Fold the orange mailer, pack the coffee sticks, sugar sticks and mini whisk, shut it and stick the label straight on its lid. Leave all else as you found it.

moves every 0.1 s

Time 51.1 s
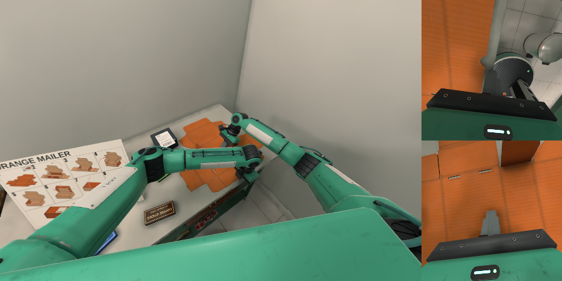C549 R518665374458586472444500583000e598616315 L541669328500600500556500417000e450603312 E491549

L496504504
L495504506
L494504508501500501500
L493504509
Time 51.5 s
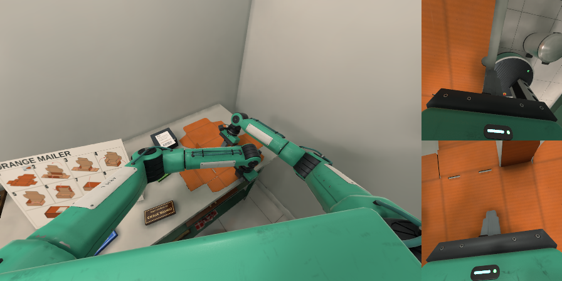C549 R518665375458586472444499583000e597616316 L541669329500600500555499417000e450603313 E491549

L492503509
L494502506
L494500505
L495499505
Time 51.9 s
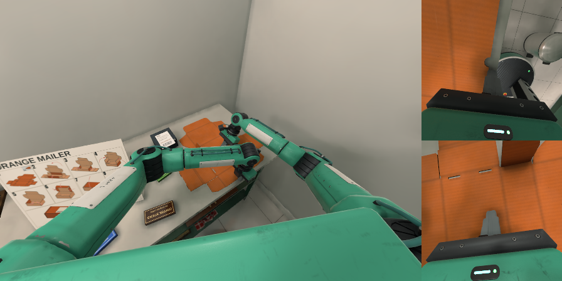C549 R517665375457586472444499583000e597616316 L540669330500600499555499416000e449603313 E491549

L495497505
L496494504
L496491504
L496489504
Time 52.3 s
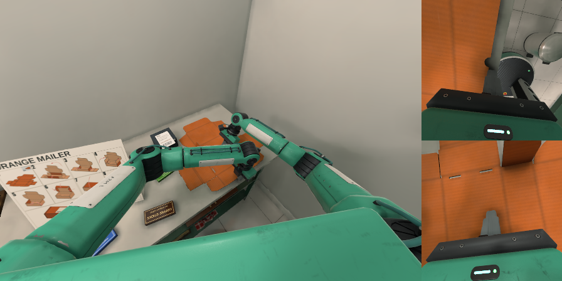C549 R518665375457586472444499583000e597616315 L539667331500600499555499417000e449602313 E491549

L495487505
L494485507
L494487507
L500498499
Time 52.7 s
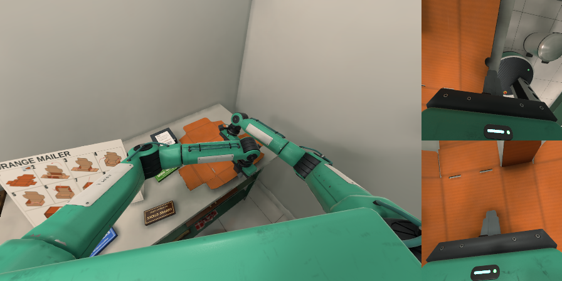C549 R518665375457586473444499583000e598616315 L539661332500600499555499417000e448600314 E491549

L505510491
L506515490
L503515493
L500511498e502502499
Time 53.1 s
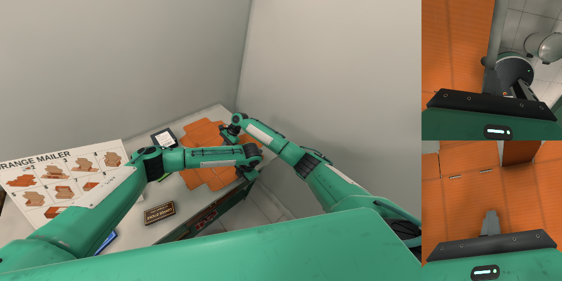C549 R518665374457586472444499583000e598616315 L541667328499600500555500417000e450603312 E491549

Re499499501 L498508501
L497503503
L496503504
L495502506
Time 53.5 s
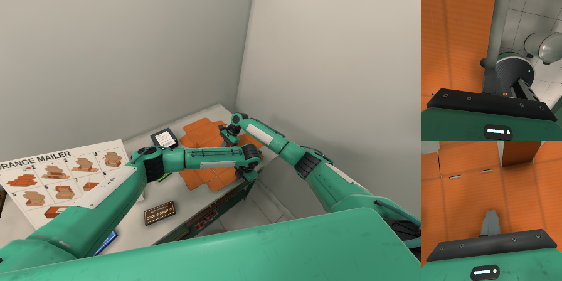C549 R518665375457586473444499583000e598615316 L541669329500600500555500416000e450603313 E491549

L495501506
L496500505
L496497504501500501500
L496493503506499504500
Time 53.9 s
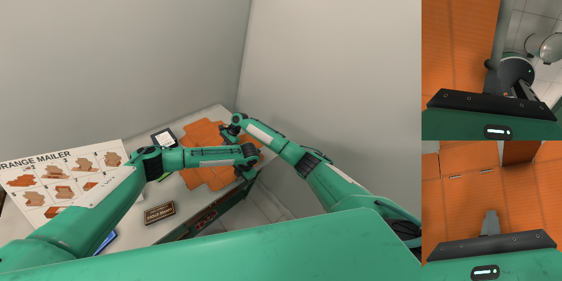C549 R518665375457586472444499583000e598615316 L540668331500600500555500417000e449602313 E491549

L496489503512499507500
L496485504515500510500
L494483506515500511500
L492481510514500509500
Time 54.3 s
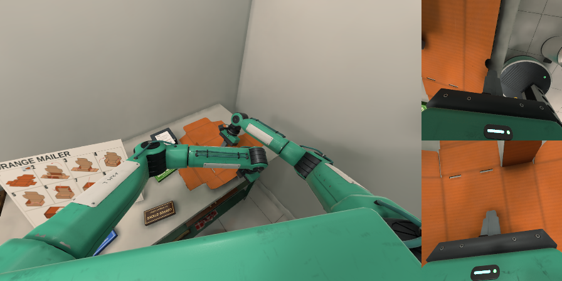C549 R517665374457586472444499583000e598615316 L538663332487597519554523419000e454597315 E491549

L490481513513500507500
L487483517510502499500
L485486520508504490500
L482490524506505485500e453494506
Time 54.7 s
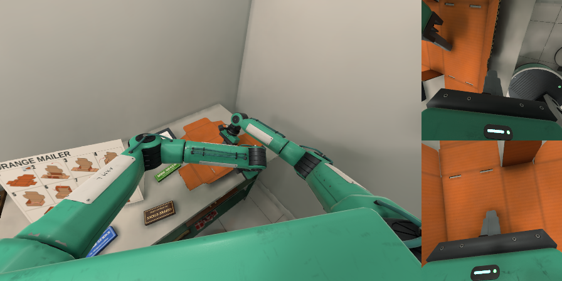C549 R517665375457586473444499583000e598615316 L534656339490593534552534422000e448592318 E491549

L481495525504505483500
L480500526503505482500
L479505527502504483500
L481511524500503484500
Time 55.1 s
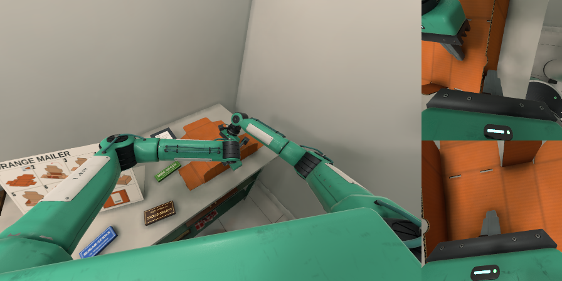C549 R518664375457586472444499583000e598615316 L527655349517591538554524419000e427593317 E491549

L484517520499502485500
L487521514497501490500
L490522511496500495500
L492521509497499499500
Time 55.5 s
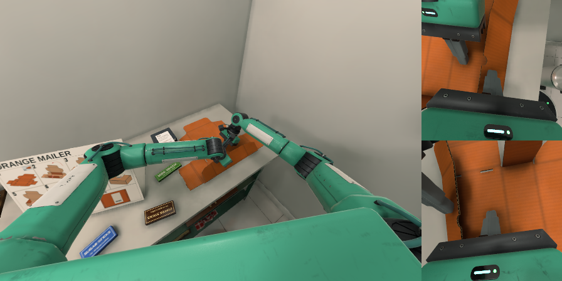C549 R518665375458586473444499583000e599616317 L524660356534588534554512417000e417598313 E491549

L493519507498498501500
hold
hold
hold
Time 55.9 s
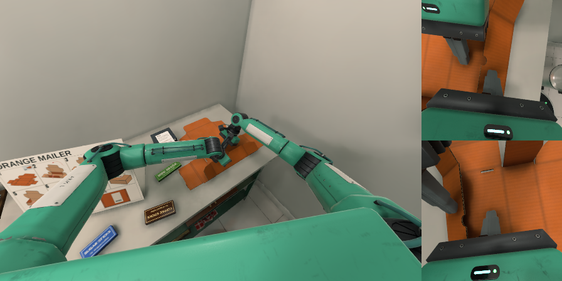C549 R518665375457586473444499583000e598616317 L523661357534588533555510417000e416599313 E491549

hold
hold
hold
hold
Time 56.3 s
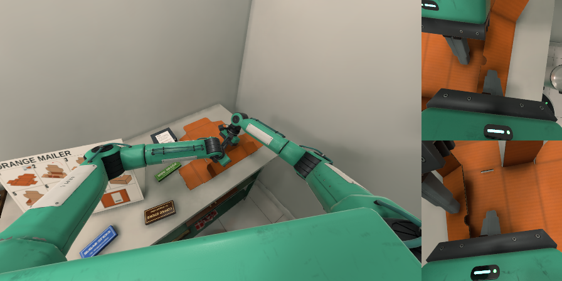C549 R518665375458586472444499583000e598615317 L523662357534588534555511417000e416599313 E491549

hold
hold
hold
hold
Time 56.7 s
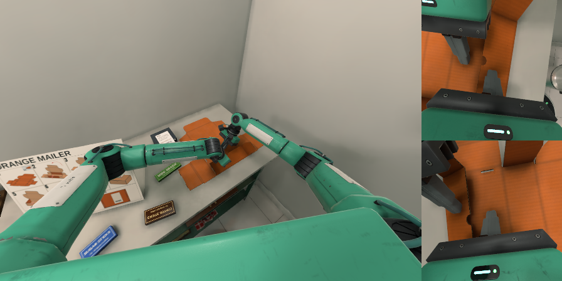C549 R518664375458586472444499583000e598615316 L522663357533588534555511417000e417599312 E491549

hold
hold
L502493492496500503500e506492505
L509481482494500504500e511485509
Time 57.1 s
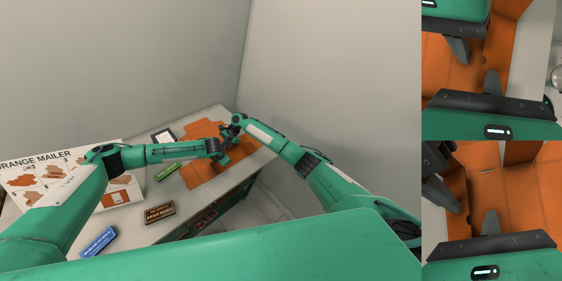C549 R518665374458586472444500583000e598615316 L523661356532589532555510417000e417598313 E491549

L516479474496500502500
L518485470497500501540
L518492459492500505540
L515498449487499511536
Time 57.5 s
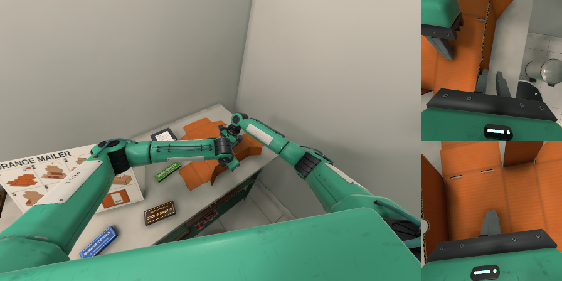C549 R518665374458586472444500583000e598615316 L530655342527593524555506416030e424596315 E491549

L499503443488499517500e528495506
L480506443490499521500e518493505
L466507449493499518500e502497502
L461507458495499513500
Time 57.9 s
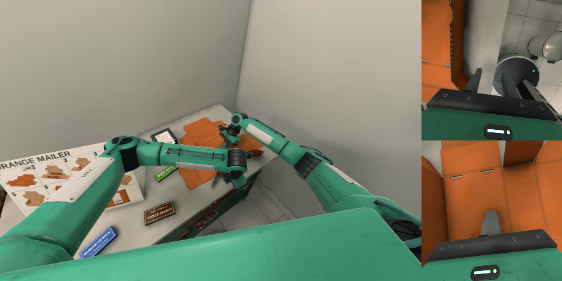C549 R518665374457586472444500583000e598615316 L524657318502599510555508417044e431594317 E491549

L466505472497500507500
L477503486
L488502494499500501500
hold
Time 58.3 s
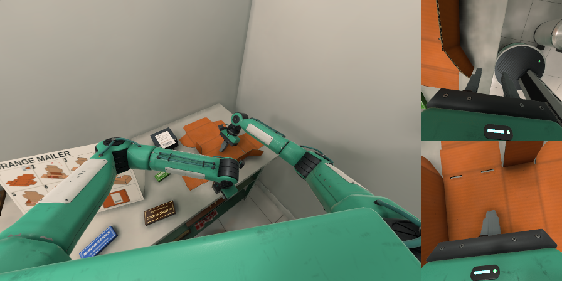C549 R518664374458586472444500583000e599615316 L514658310496600508554509416044e425595316 E491549

L499500499
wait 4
L499500500
hold
hold
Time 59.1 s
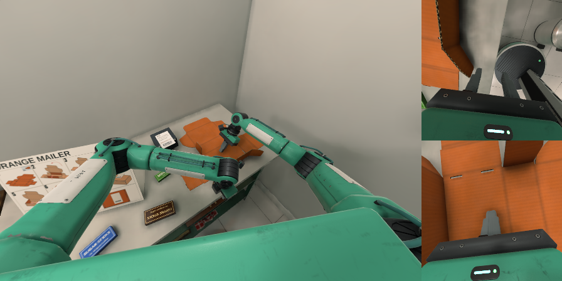C549 R518664374458586472444500583000e598615316 L514659310495600508554509416044e425595316 E491549

hold
L494504504504500502509
L488508508507500505518
L486509509508500506500
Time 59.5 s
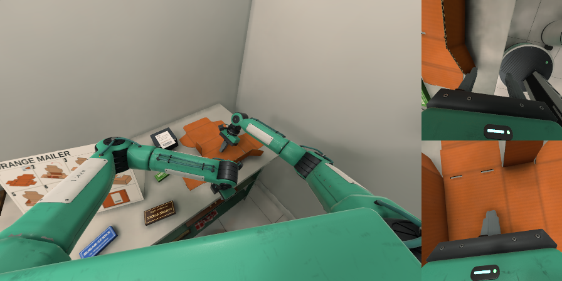C549 R518664374458586472444500583000e598615316 L511661313490599514554517417062e425594316 E491549

L486508510508500505500
L484505514505500503500
L483502519502499501500
L486500523
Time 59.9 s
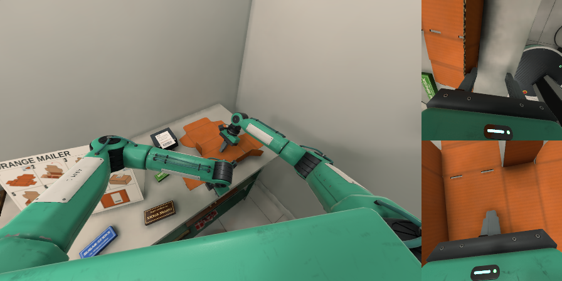C549 R518664374458586472444500583000e598615316 L504663320486597520553524419062e422593316 E491549

L492499525e491492501
L499499526e500491503
L505500525499500499500
L510499522494501496500
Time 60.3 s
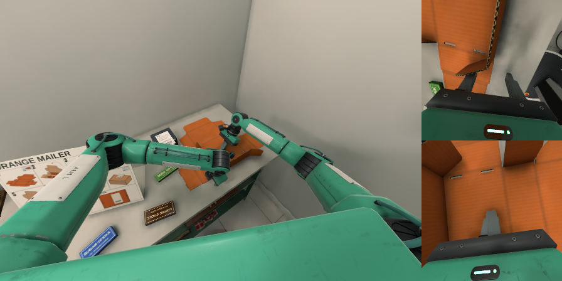C549 R518665374458586472444500583000e598615316 L505663331488598518554522419062e421590317 E491549

L512498520488501492500
L513498517487500491500
L513498513489500492500
L515500507494500495500
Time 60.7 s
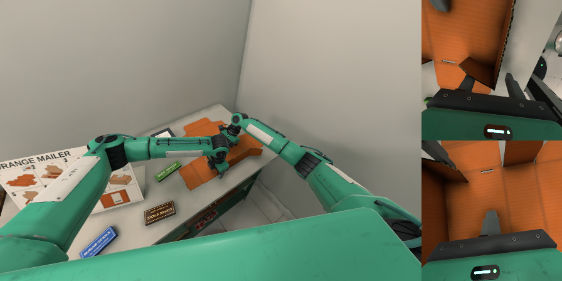C549 R518665374458586472444500583000e599615316 L510662338499600501555501416062e422592316 E491549

L518502503498500498484
L519502504
L518500507500500500476
L512500506
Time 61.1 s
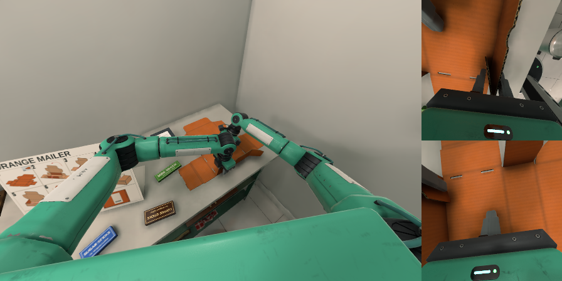C549 R518665374458586472444500583000e598615316 L518663340500600500555500416026e429593317 E491549

L506500503
L502499501
hold
hold
L499500500500500500474
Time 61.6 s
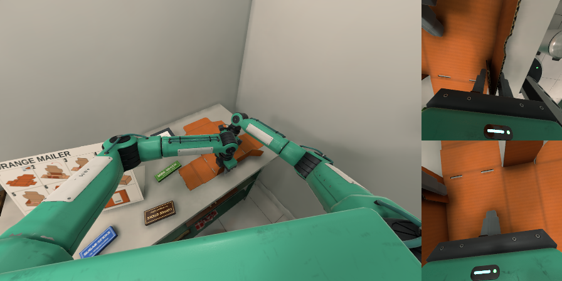C549 R518665374458586472444500583000e598615316 L519663341500600500555500416026e431593317 E491549

hold
hold
hold
R499503499
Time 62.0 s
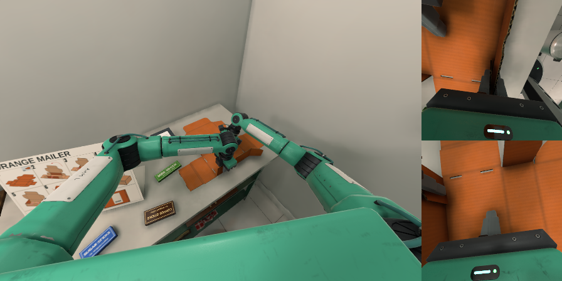C549 R518665374458586471444500583000e598615315 L519663342499600501556501417010e431593317 E491549

R499496499
R499483500 L501499496
R500465501501501500500
R502455500501501499500
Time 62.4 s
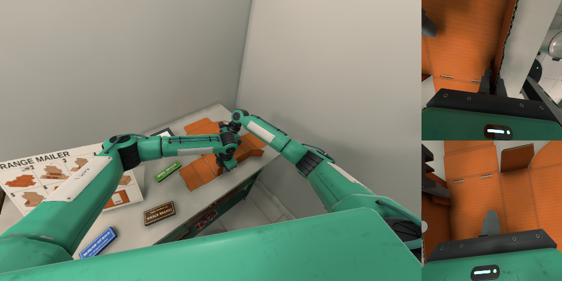C549 R518657374458586472444500583000e600613316 L519663340500600500555500417009e431593316 E491549

R504452499501501499500
R514461496503501497540
R530476490505501494540
R541490484507500492540
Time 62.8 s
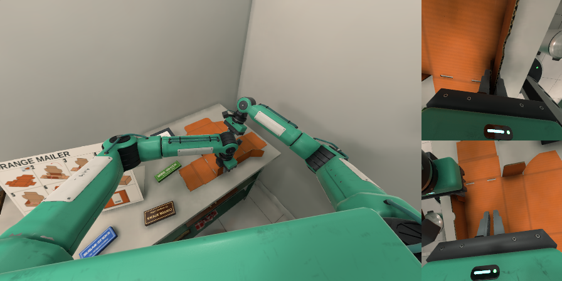C549 R525641372462590477446499584019e608607316 L519663340500600500555500416009e431593316 E491549

R545498482508500491525
R545502481508500491500
R545502482508500491500 L499499499
R545502482508501491500
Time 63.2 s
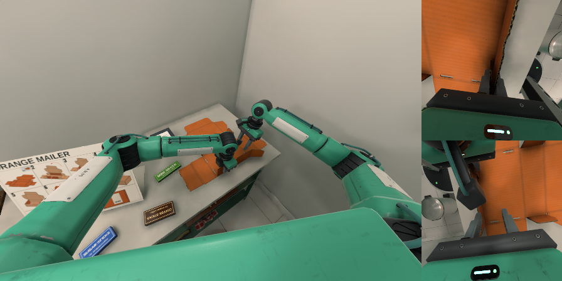C549 R545642364475596489446496584044e625603305 L519663340500600500555500416009e431593317 E491549

R546501482508501491500
R546502482508500491500
R546502482508500491500e532478472
R542508485507500492500
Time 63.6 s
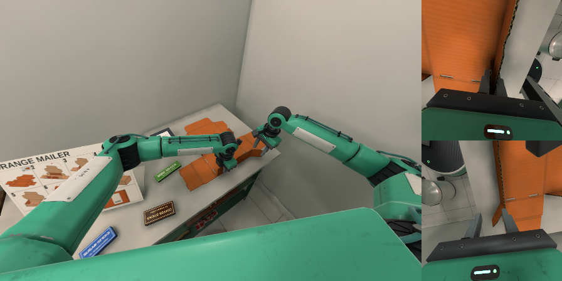C549 R566643356488599502446492584044e641594292 L519663340500600500555500416009e431593317 E491549

R537520489505500493500
R527528494503500496500
R516529498
R506525504502500500509
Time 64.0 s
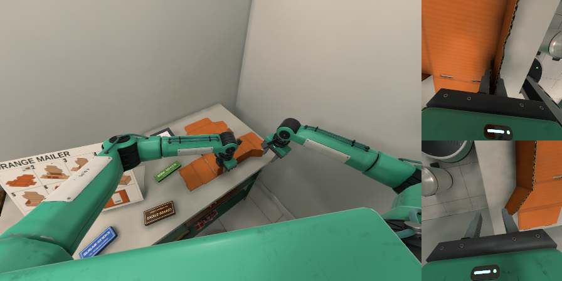C549 R578654354494600507445491583044e647591284 L519663341500600500555500416009e430593317 E491549

R499516510506500503500
R495510514508500505516
R495508515509500506500
R493506517507500504500
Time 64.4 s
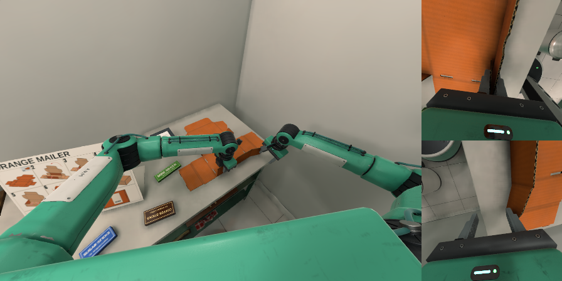C549 R578660360488598517446479582062e647593282 L519663341500600500555500416009e431593317 E491549

R490503520
R485500522
R480499519
R477498512
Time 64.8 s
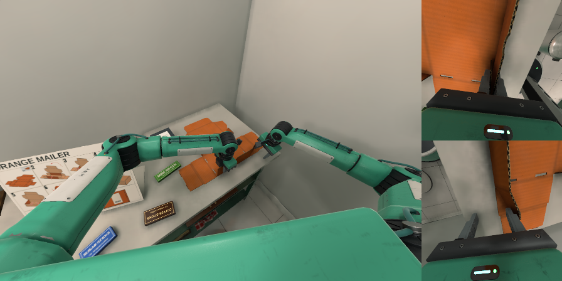C549 R572661369487597519447477581062e641599289 L519663341500600500555500417009e430593317 E491549

R475498505
R474498501497500498500
R475498498491500495500
R477497495488500492500
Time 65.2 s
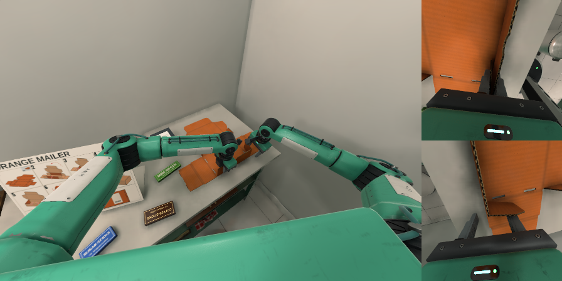C549 R561661371490599513446484583062e632604297 L519663341500600500555500417009e430593317 E491549

R479497492488500491500
R483498489491500493500
R488500485
R489501483499500499485
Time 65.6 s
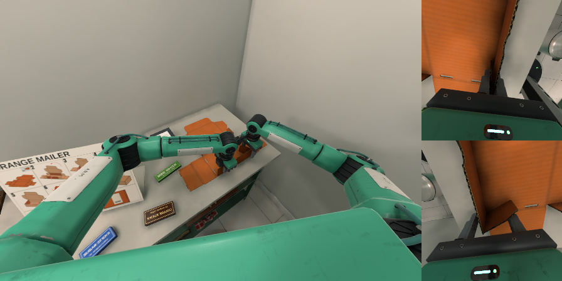C549 R554661366500600500445500584062e624606304 L519663340500600500555500417009e431593316 E491549

R487500483
R486499487500500500478
R490499492
R495500496
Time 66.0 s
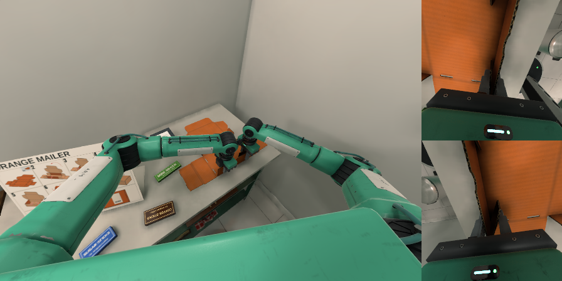C549 R549661361500600500445500584026e623608304 L519663340500600500555500416009e431593317 E491549

R498499498
hold
R500499499500500500474
R499499499
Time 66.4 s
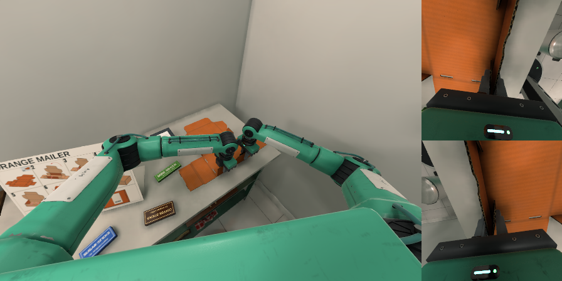C549 R549661361500600500445500584010e623608304 L519663341500600500556500417009e431593317 E491549

hold
hold
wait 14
R499499499500499500519 L501499498501502500519
R499500500500499500540 L501498498501503500540
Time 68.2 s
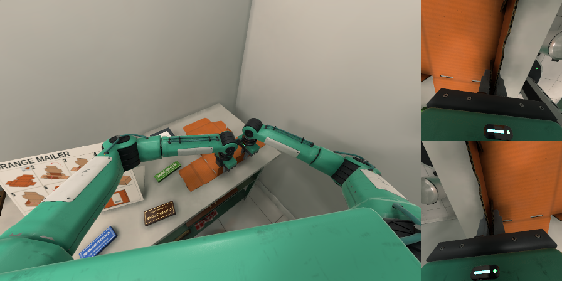C549 R549661361500600500445500584013e623608304 L519663341500600500556500417016e431593317 E491549

R498500501500499500540 L499498499501503500538
R497499502500500500540 L497499502501501500540
R495499505500500500525 L495499505500500500524
R493499507 L494499508
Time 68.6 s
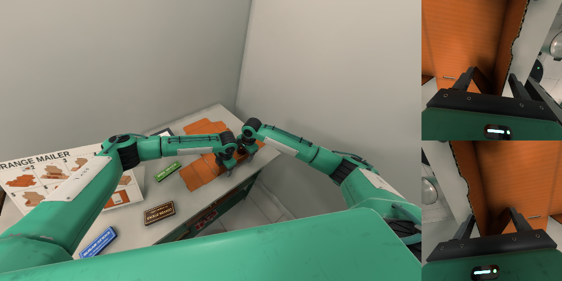C549 R548662363500600500445500583078e621608305 L518663342500600501554501416078e430593317 E491549

R493499508 L493499508
R494497507 L494497507e498494502
R496489504 L496489504
R499479501500501500494 L497479500501499500494
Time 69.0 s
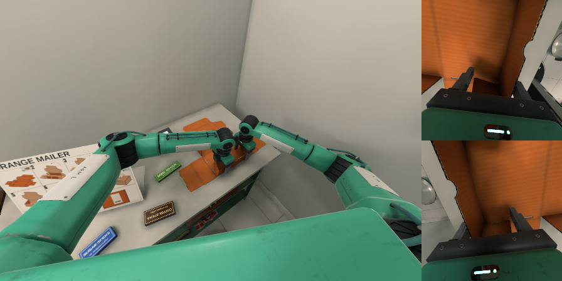C549 R546660366500600500445500583078e619608307 L516661345500600500554500416078e429590317 E491549

R503465503500506500500 L494466496500495500500
R507457507500511500500 L488457495500489499500
R512469514499519500500 L480469493500480499500
R516486519498527500500 L473486491500473499500
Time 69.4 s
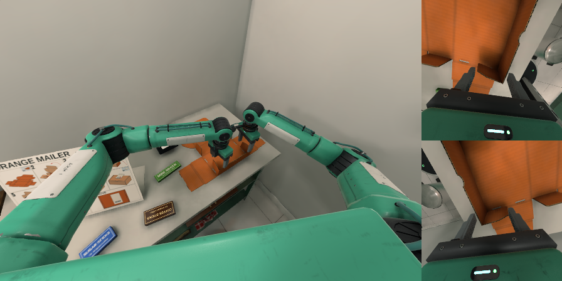C549 R549645370499600499460500592072e620604310 L511646344501600501568500427072e422585318 E491549

R518497522498531500500 L471498489499470499500e471504492
R519501522499531500500 L471501490499469499500
R519503521499530499500 L472503490500470499500
R519505521499530499500 L471506489500470499500
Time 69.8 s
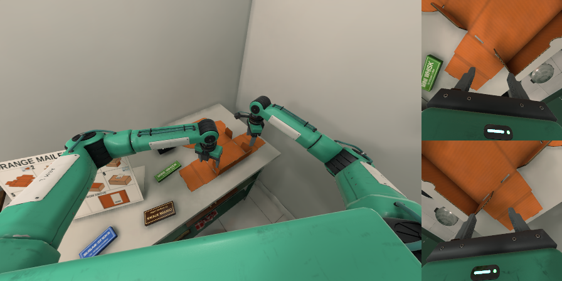C549 R558645379498600497506503600072e619604310 L499647340502600501594498465072e409588314 E491549

R518508521500530500500e495500504 L470510489500469499500
R519513521500530500500 L471513490500469498500
R519517522499530500500 L471517490500470498500
R519521521499530500500 L471521489499470499500
